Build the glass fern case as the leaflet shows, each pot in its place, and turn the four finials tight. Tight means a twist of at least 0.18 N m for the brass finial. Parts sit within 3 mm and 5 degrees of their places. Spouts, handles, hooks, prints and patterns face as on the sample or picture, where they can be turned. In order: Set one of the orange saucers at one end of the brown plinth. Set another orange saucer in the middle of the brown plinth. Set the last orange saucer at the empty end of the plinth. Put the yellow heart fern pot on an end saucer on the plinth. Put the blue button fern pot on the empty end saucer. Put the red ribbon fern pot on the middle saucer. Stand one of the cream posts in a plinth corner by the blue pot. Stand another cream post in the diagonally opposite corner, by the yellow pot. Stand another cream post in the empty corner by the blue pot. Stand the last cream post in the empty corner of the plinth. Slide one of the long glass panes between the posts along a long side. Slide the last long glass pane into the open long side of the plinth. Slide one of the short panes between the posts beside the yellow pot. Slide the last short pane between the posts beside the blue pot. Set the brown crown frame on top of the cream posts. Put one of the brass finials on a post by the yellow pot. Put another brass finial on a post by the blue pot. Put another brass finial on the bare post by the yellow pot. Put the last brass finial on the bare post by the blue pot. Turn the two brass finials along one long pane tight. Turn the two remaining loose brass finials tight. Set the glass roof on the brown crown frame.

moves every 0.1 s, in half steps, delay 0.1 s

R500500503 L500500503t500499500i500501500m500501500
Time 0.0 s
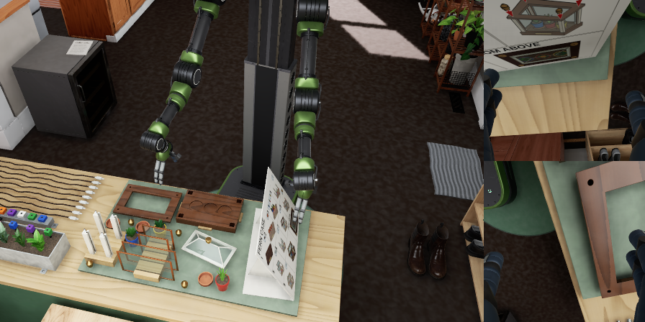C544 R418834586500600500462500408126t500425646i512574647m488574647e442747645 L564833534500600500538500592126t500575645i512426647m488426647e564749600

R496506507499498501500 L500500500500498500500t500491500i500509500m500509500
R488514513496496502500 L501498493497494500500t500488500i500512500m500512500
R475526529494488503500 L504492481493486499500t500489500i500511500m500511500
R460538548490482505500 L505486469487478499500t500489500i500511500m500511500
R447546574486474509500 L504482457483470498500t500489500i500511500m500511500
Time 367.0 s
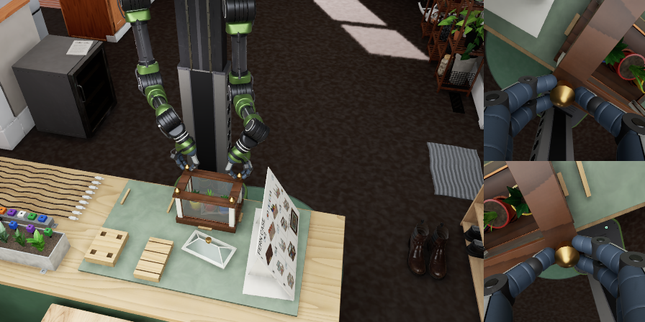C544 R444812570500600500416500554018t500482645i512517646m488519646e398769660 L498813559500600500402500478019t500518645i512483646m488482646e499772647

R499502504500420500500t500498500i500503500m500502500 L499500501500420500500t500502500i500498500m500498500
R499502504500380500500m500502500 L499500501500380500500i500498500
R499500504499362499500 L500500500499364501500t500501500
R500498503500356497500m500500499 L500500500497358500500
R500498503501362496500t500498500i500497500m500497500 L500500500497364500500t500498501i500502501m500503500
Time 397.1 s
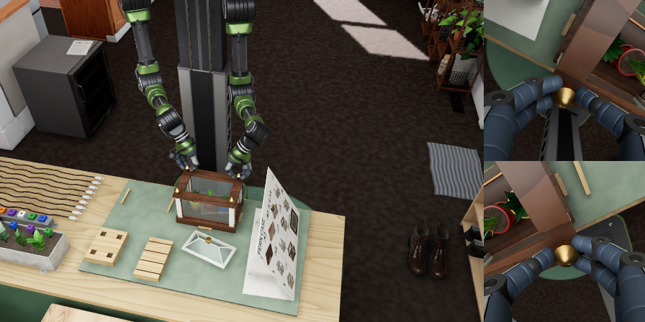C544 R444813570500600500417500556017t500482644i512516646m488516646e398769661 L498813558499600500402499480015t500519644i512489645m488483646e499772646

R499500501500492500500t500499500i500501500m500501500 L500500506500490500500t500501500i500499500m500499500
R499502501500454500500t500498500i500502500m500502500 L500502506501454499500t500502500i500498500m500498500
R499502504500412500500t500498500 L499502504501412499500i500498500m500498500
R499502504500380500500i500501500 L499502504501380499500
R499500504501364499500 L499500501499364499500
R500500503501358499500 L501500501497358500500
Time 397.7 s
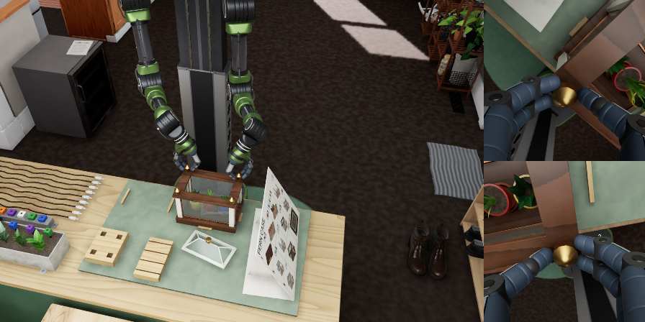C544 R444813571499600499401499513022t500480644i512519646m488518646e399767653 L499813559500600501421501439021t500522644i512487645m488481646e497772655

R500498503501364496500t500502501i500497501m500498501 L500500500497364500500t500503501i500497501m500503500
R500498503501402496500m500498500 L499500499496402502500t500498500i500502500
Rt500503501 Lt500487496i500510497m500511497
Rt500507497i500494497m500494497 Lt500476490i500518492m500518493
R500502503500502500500t500514494i500489495m500488496 L499498501499500499500t500477489i500518491m500519491
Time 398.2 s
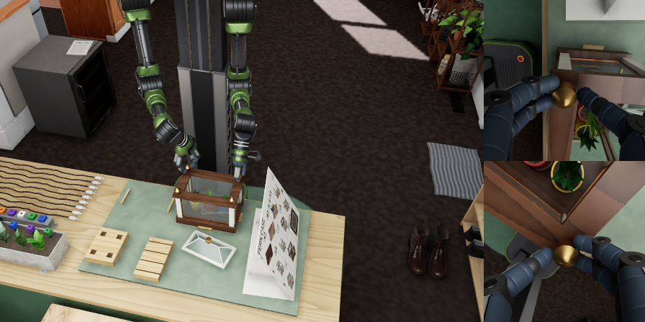C544 R444813571501600499416500446020t500480646i512518647m488517647e402763644 L499813559499600501479500402018t500520644i512487646m488483646e496773661

R499502501500542500500i500489495 L497498503499542499500t500479490i500518492m500520492
R499500501499584501500t500513495 L497498503499584499500t500480491i500517493m500518492
R499500501500618500500 L499498504499618499500t500481492i500516494m500518493
R499500501500634500500i500490497 L497498503499636501500i500515494
R500500500499640499500 L497498503499642501500t500482493m500516494
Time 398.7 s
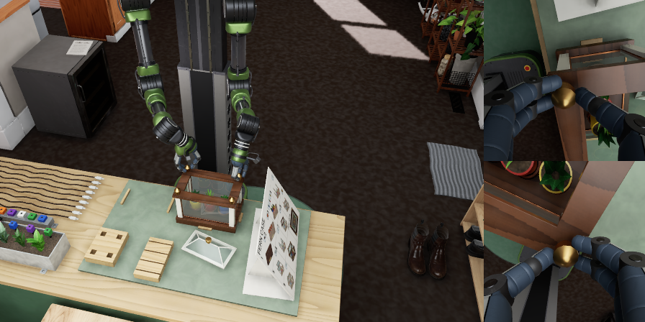C544 R444813571499600500401499486017t500482645i512516646m488516646e399766652 L499813559501600501441501420015t500518643i512489645m488484646e497773656

R500500500499634499500t500509497i500493498m500492498 L497498503499636501500t500486495i500511496m500512496
R500500500497596497500t500503499i500498499m500497499 L497498503499600501500t500495499i500504499m500504499
R500500500497546497500t500499500i500501500m500501500 L499498504500548503500t500501500i500499500m500499500
R500500503499478499500t500498500i500502500m500502500 L499500504501478501500t500502500i500498500m500498500
R499500504500422500500t500497500i500503500m500502500 L500500503501420501500t500501499i500498499m500498499
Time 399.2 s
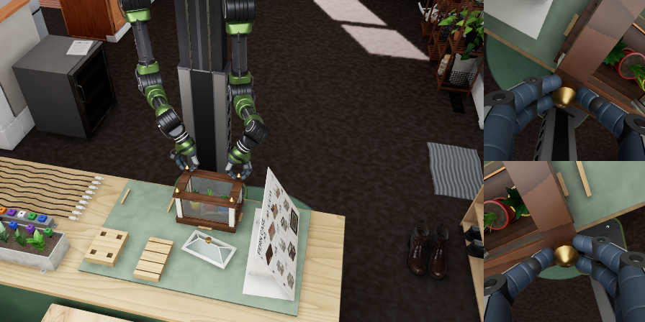C544 R444813570500600500414500552019t500481645i512518646m488517647e398769660 L499813559500600499403500476017t500520644i512488646m488483646e499772647

R499500504500384500500 L499500501500382500500
R499500504499366499500 L499500501500366500500m500499500
R500500503500360497500m500502500 L499500501499360499500
R500500503500364497500t500503501i500496500m500497500 L500500500497366500500t500504502i500497501m500502501
R500498503503402497500 L499498499496402499500t500499501i500501500m500502500
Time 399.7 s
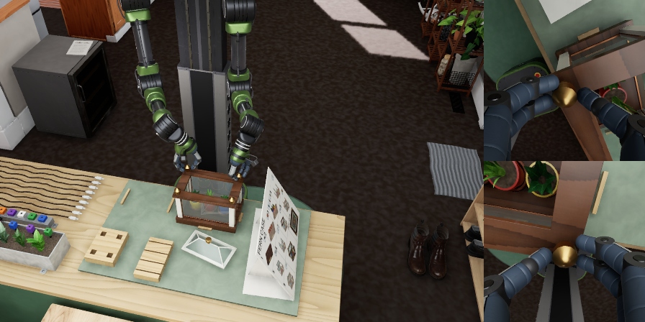C544 R444813571499600499401499483024t500479645i512520647m488519647e400766650 L499813559500600502442502418021t500522643i512486645m488481646e497773657

Rt500504500 Lt500488496i500509497m500510497
R500500503t500503498i500498499m500497499 Lt500477490i500518493m500517493
R499500501500502500500t500508496i500494497m500494497 L499500501497502500500t500477489i500518492m500519492
R499500501500542500500m500493497 L497500503500542500500t500480491i500516493
R499500501499584501500t500509497i500493498m500493497 L496500504500584500500t500487495i500511496m500514495
